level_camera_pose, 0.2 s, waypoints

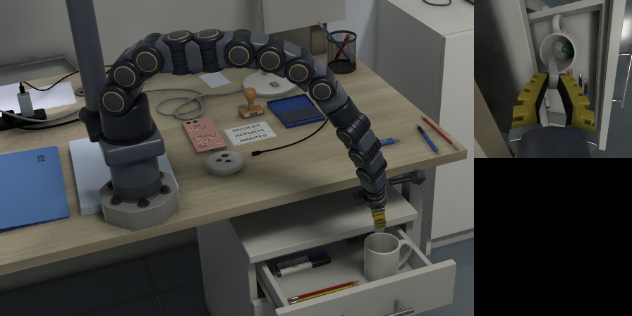R 235 978 1338, 15 93 35, 7 34 -94, 10. Camera 1170, -4 52 85, 100 7 0
R559745584515593535507534406010

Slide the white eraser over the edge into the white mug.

R559747585515595529507528404009
